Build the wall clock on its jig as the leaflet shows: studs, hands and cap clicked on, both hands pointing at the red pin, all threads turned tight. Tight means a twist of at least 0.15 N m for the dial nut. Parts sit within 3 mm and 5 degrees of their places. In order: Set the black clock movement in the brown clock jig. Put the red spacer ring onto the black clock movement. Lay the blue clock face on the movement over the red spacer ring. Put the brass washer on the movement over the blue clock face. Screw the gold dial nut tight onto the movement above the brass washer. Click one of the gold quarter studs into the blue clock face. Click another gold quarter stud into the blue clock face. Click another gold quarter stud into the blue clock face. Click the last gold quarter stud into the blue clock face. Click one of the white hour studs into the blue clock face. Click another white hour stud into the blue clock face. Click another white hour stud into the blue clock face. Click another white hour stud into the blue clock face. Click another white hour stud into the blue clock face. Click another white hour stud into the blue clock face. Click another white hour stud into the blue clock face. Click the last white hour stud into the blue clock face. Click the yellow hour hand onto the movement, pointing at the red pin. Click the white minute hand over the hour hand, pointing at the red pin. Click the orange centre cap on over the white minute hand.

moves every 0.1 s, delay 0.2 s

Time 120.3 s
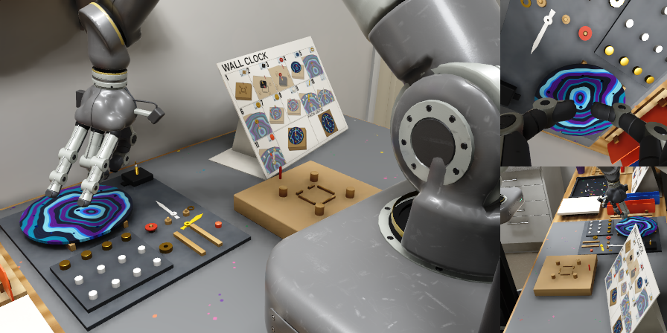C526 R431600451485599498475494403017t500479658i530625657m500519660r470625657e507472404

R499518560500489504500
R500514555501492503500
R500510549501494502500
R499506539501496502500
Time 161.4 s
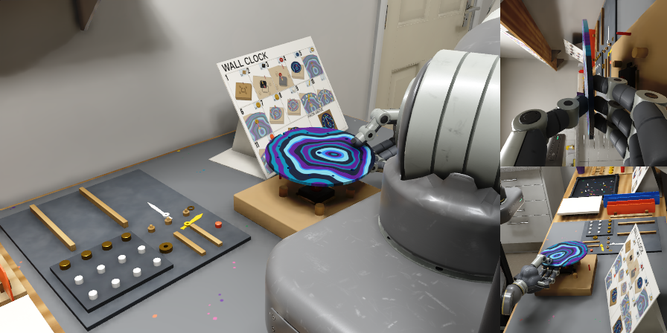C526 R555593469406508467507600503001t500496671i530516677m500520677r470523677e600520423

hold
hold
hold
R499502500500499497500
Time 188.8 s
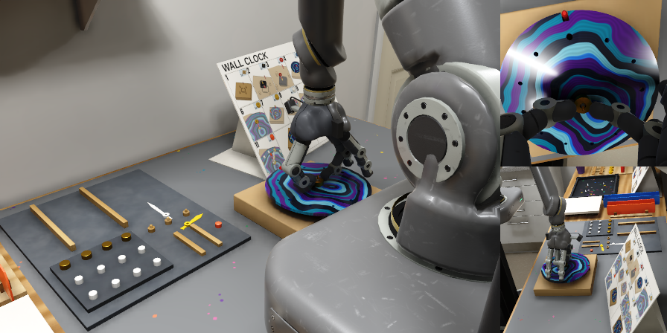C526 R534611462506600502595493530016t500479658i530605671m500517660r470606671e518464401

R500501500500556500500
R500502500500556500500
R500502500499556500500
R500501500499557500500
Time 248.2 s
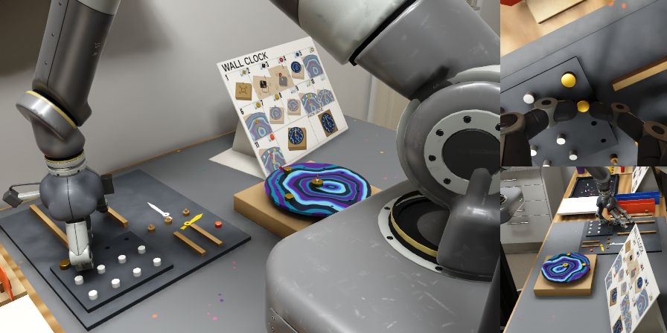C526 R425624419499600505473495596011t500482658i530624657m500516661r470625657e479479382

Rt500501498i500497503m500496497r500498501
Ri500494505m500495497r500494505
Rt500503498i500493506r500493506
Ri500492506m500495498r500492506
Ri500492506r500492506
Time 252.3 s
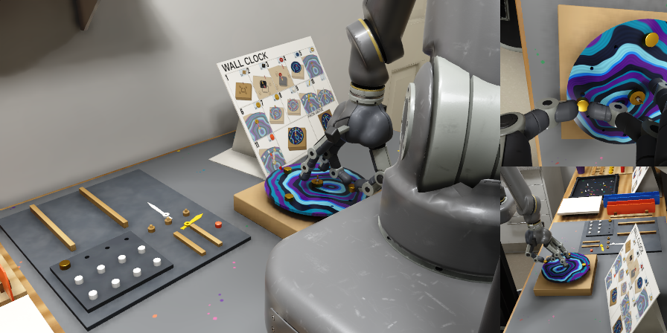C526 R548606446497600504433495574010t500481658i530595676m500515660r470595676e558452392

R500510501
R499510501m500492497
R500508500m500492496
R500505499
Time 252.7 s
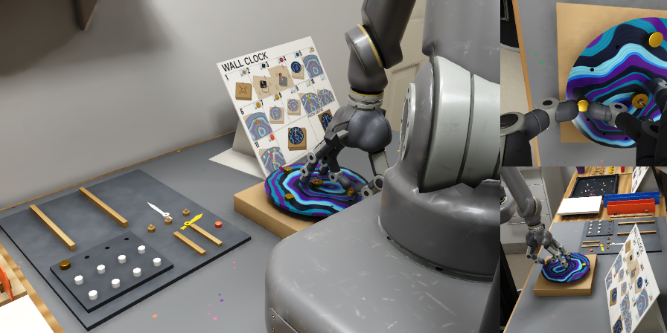C526 R548609446497600504433495574010t500482658i530595676m500515660r470595676e558454395

R500504500
R500503500
R500504500501500501500
R500506500502500502500
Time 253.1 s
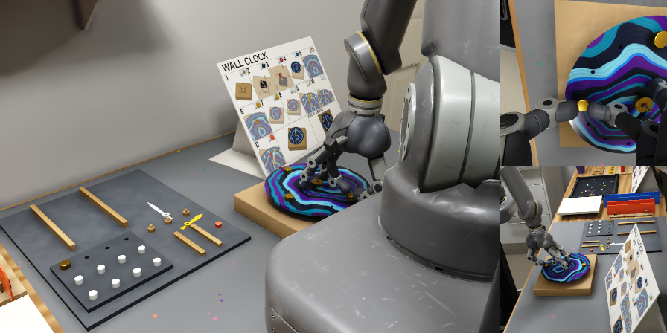C526 R548611446497600504433495574010t500482658i530595676m500515660r470595676e558455397

R500508499503500503500
R500510499502500503500
R500512500501500502500
R500511500
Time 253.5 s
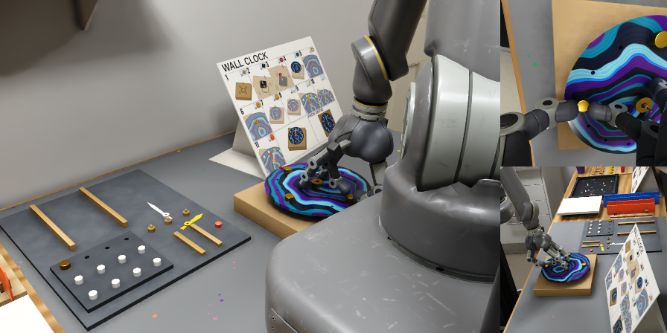C526 R548612446493599509433489574010t500482657i530595676m500515660r470595676e561455396

hold
R500505500498500499500
R500502500497500498500
R499500500497500497500
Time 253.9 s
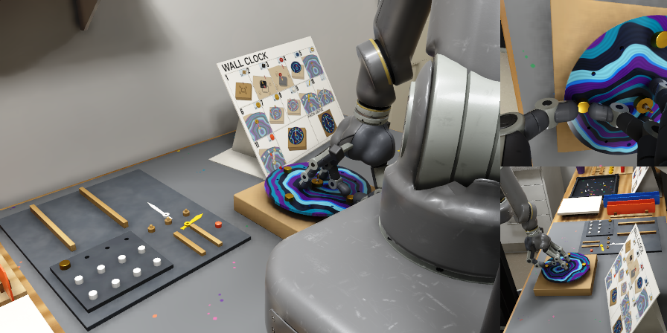C526 R548613446491599510434487574011t500482657i530595676m500516659r470595676e564456396

R499499500
R500499500498500498500
R500500500
hold
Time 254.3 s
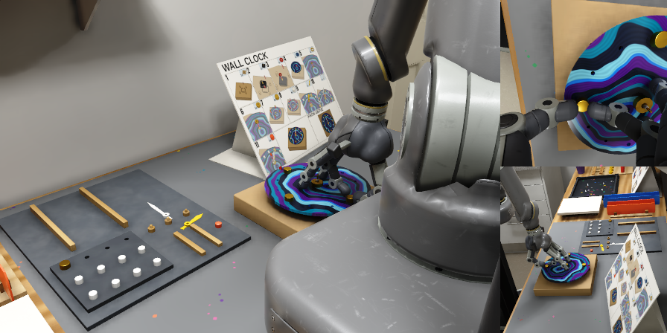C526 R548612446493599508433490574010t500481658i530595676m500515660r470595676e561455396

hold
Rt500503499m500496498
Rt500500499m500499500
Rt500498500m500502500
Rt500497500m500503500
Rt500496500m500504500
Rm500503500
Rm500502500
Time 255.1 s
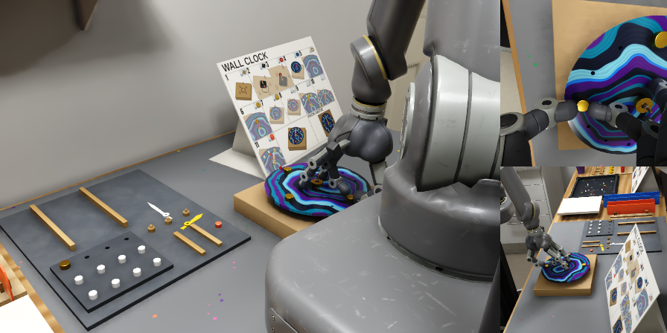C526 R548612446494600507433491574012t500480658i530595676m500516660r470595676e561455396

hold
R499498500
R498492499
R487489496
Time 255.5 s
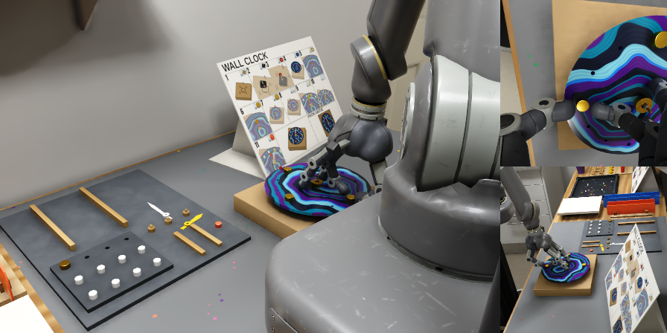C526 R548612446494600507433491574018t500478658i530595676m500519660r470595676e561455397

R470490492499502500500i500514492m500501500r500514493
R453495488499503500500t500501500i500520489r500520489
R443500486500504500500i500520488r500522486
R440504483500504499500i500516489r500515489
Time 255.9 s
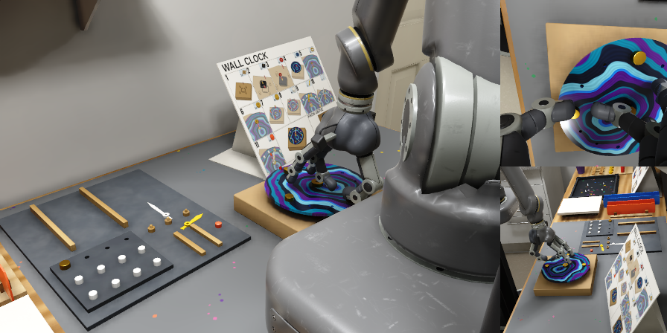C526 R539608444494600506435491575019t500477658i530602672m500519660r470602673e556453393

R439505483499504499500i500511492r500510492
R438505484499503500500i500507494r500506495
R438505484500503500500r500504497
R439505483500504500500i500503498
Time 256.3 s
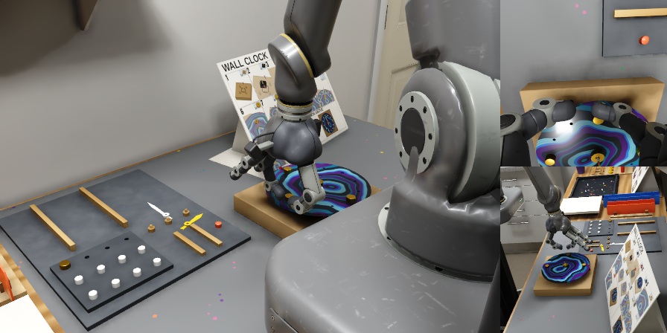C526 R509610436496600506440493580018t500478658i530623659m500520661r470622659e534453392

R438505482500504500500i500505496r500501499
R438505483500504501500i500503497
R439505484500503501500
R439505484499503500500i500501499r500503497
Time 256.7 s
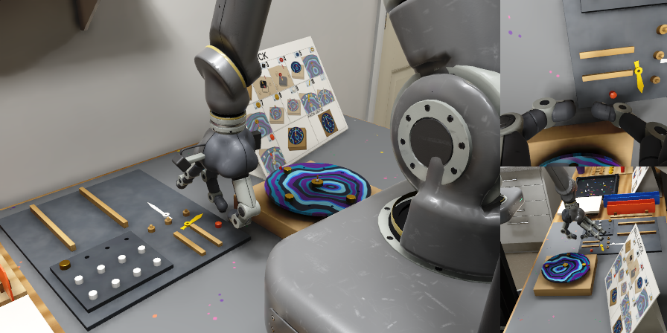C526 R481612429497600506445493583018t500478658i530625657m500520661r470623659e515456389

R439505483499504500500
R438505483500504500500
R438505483500504501500e468517491
R439505484500503501500i500502498
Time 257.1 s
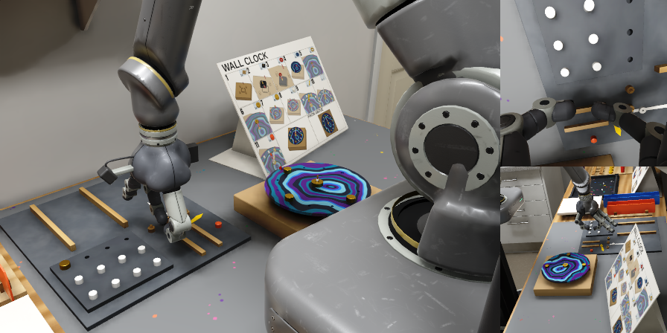C526 R458614422498600505450494586018t500478658i530623658m500520661r470622659e503461386

R441505485500503500500
R447504485500503500500
R457503488500503501500
R470502492
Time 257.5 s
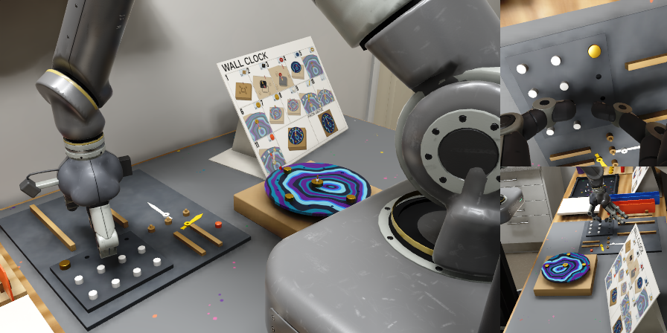C526 R431616415498600505454495589018t500478658i530623658m500520661r470622659e488469381

R481501495500501501500
R488501497
R493500498
hold
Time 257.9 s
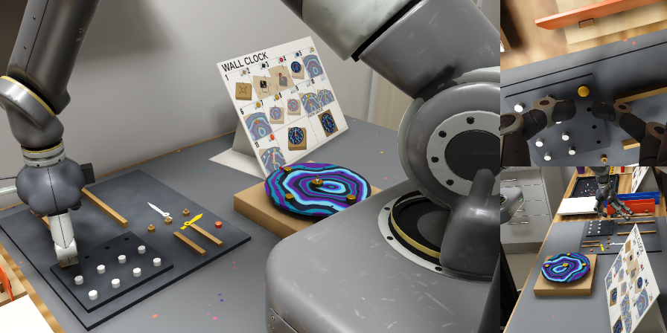C526 R418617412498600505457495590018t500478658i530623659m500520661r470622659e480476378

R500500500
hold
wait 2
R500506500
R500512500
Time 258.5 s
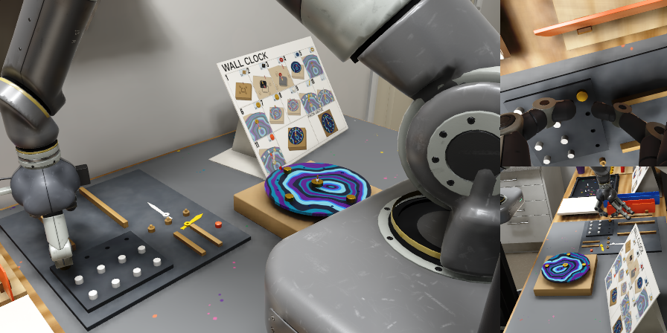C526 R418617412498600505457495590018t500478658i530623659m500520661r470622659e479476378

R500514500
R500512500
R500508500
R500505500
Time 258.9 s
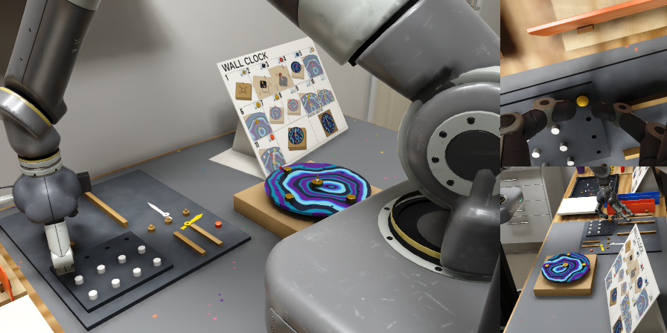C526 R418622412498600505457495590018t500478658i530623659m500520661r470622659e477479379

hold
hold
Rt500504500i500502498m500495499r500502498
Rt500505500
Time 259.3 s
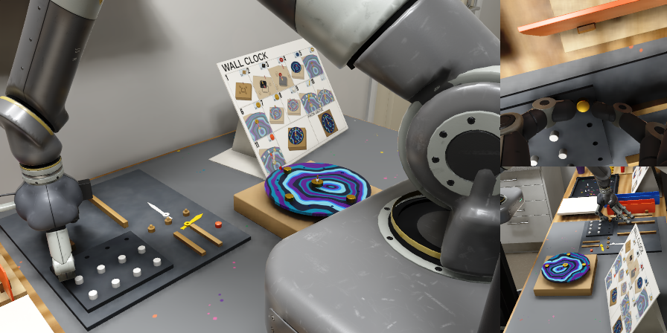C526 R418624412498600505457495590018t500478658i530623659m500520661r470622659e477480379

Rm500495500
Rt500504500i500502498m500495500r500503497
Rt500499500m500499500
Rt500501499i500501499m500497498r500502498
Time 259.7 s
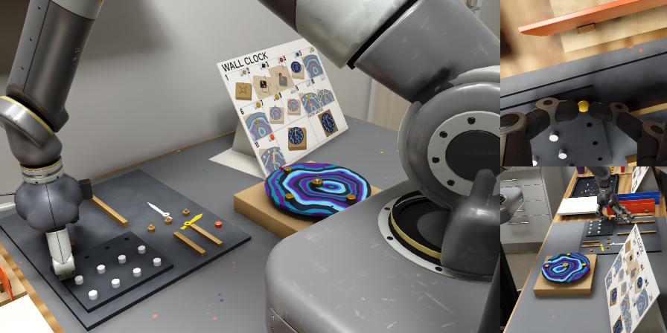C526 R418624412498600505457495590010t500482658i530622659m500516660r470621660e477480379

R500501500t500502498i500497503m500495497r500498502
Rt500502498i500495504m500496497r500496503
Rt500504498i500493505m500494497r500494504
Ri500493505r500493505
Ri500492506r500492505
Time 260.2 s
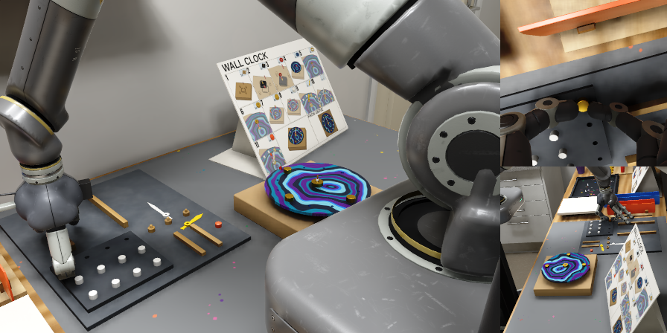C526 R418624412498600505457495590010t500482658i530617663m500515660r470617664e477480379

Ri500492505r500492505
Ri500492505r500492505
R500499500r500492505
R500498500i500494503r500492505
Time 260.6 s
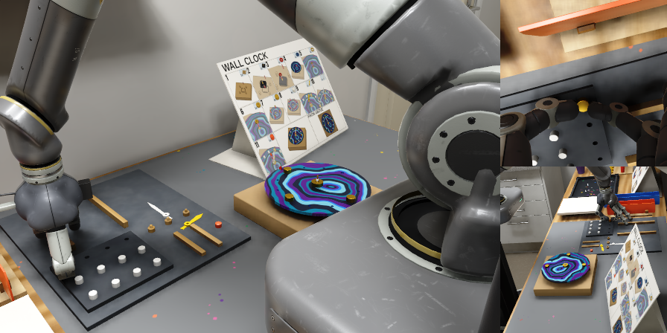C526 R418624412498600505457495590010t500482658i530607670m500515660r470607670e477480379

R500496500
R502491501i500495503
R506487503500498500500i500495502r500499500
R520486510500492500500
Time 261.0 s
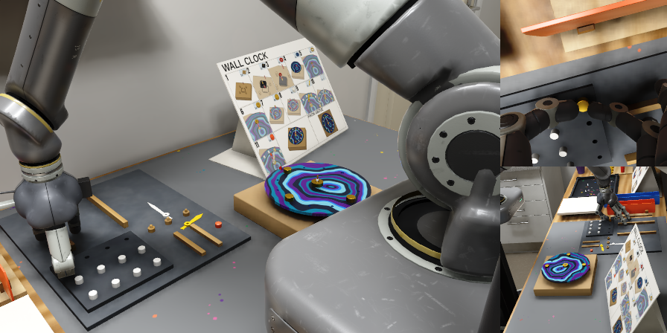C526 R418622412498600505457495590010t500482658i530600674m500515660r470599675e478478379

R535487518500486500500
R548489524500481500500i500498501r500498501
R555491527499478500500
R557492528499477499500
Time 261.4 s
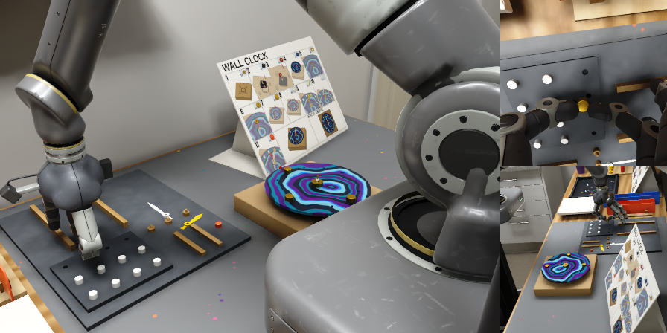C526 R429617417497600505444494582010t500482658i530596675m500515660r470598675e484473382

R557493528500477499500
R557494528500478500500
R557494528499478500500
R557494529499477499500
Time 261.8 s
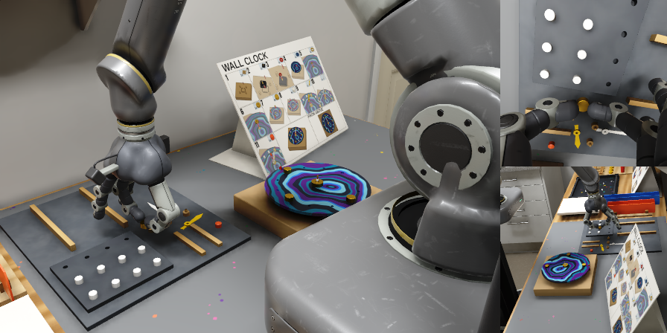C526 R457613431495600503416494554010t500482658i530595676m500515660r470596676e507464394

R556494528500477499500
R556493527500477499500
R557493528500477500500
R557494528499478500500
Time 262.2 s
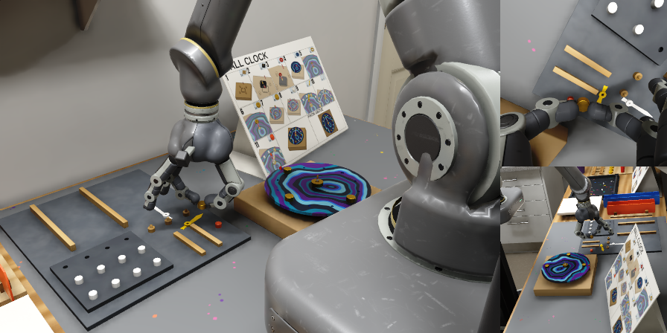C526 R478611441495600502403494526010t500482658i530595676m500515660r470596676e522461400

R557494528500478499500
R556494528500477499500
R556494528500477500500
R557494529500477500500
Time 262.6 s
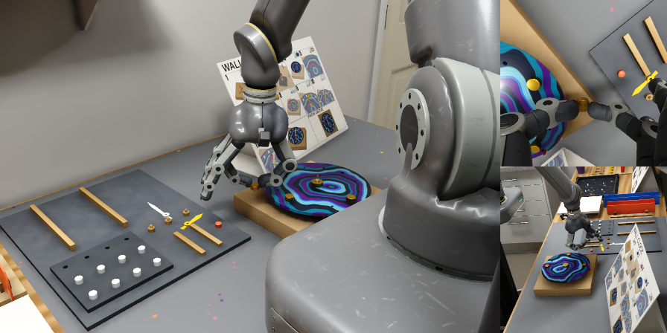C526 R507607455495600499401495486010t500482658i530595676m500515660r470596676e547461405

R557494528500477500500
R555494527500478499500
R552495527500479499500
R544497522500482500500
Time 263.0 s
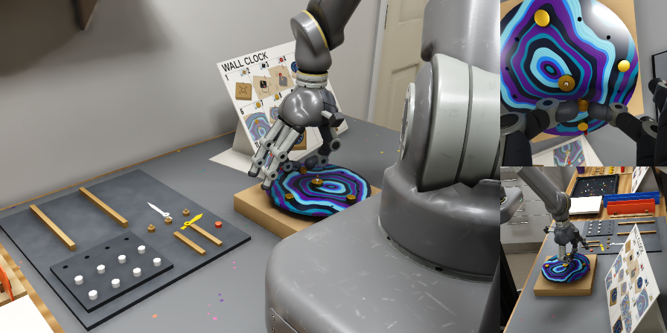C526 R529605466495600498410494457010t500482658i530595676m500515660r470596676e560463407

R534500517500486500500e523510503
R522502511500491499500e515509503
R513504507500495499500e508506503
R506504503501497500500
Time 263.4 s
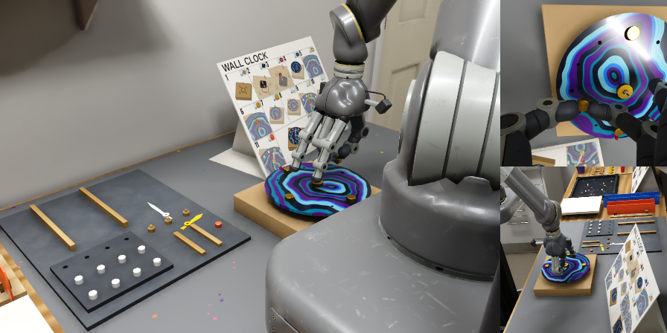C526 R547604475496600496424494435010t500482658i530595676m500515660r470596676e574469408

R503503501
hold
R500500500500500499500
hold
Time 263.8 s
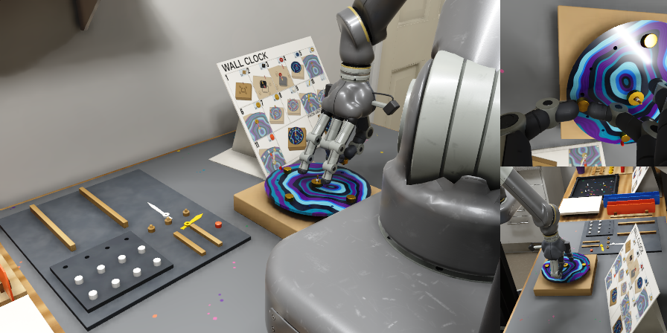C526 R549605476496600497426494433010t500482658i530595676m500515660r470596676e576470409

hold
R500505500m500492497r500499500
R499510500m500492496
R499511500t500505497r500499500
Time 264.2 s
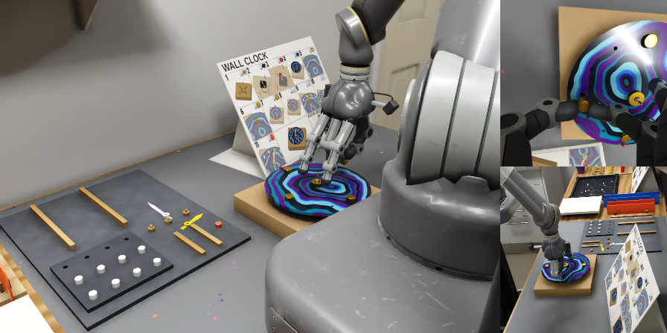C526 R549606476496600497426495433010t500482658i530595676m500515660r470596676e575470409

R499508500m500492496
R500505500
R500504500
R500504500500500501500
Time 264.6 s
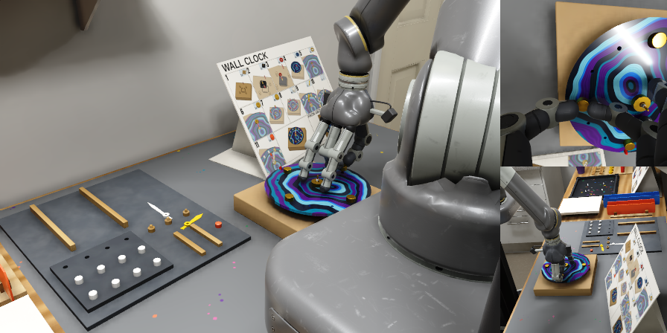C526 R549610476496600496426495433010t500482658i530595676m500515660r470595676e575472411

R500504500499500501500
R500506500498500502500
R500508500497500503500
R500510500498500503500
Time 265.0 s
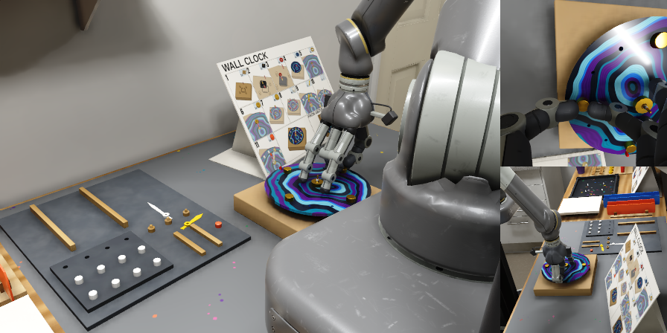C526 R549611476494600494426492433010t500482658i530595676m500515660r470595676e577474412

R500512500499500502500
R500512499
R500510500
R500506499501500498500
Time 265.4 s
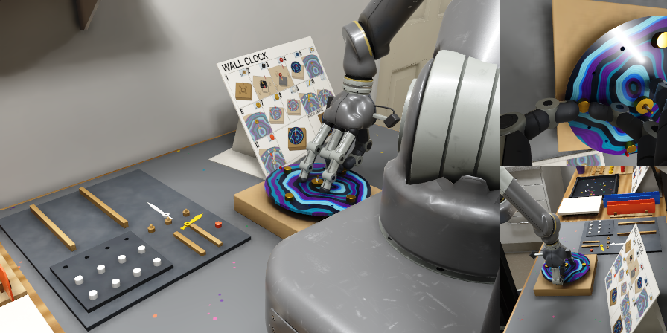C526 R549612476490599492427487433011t500482656i530596676m500516659r470595676e580477414

R499502499
R499501499502500497500
R499500499
R500500500
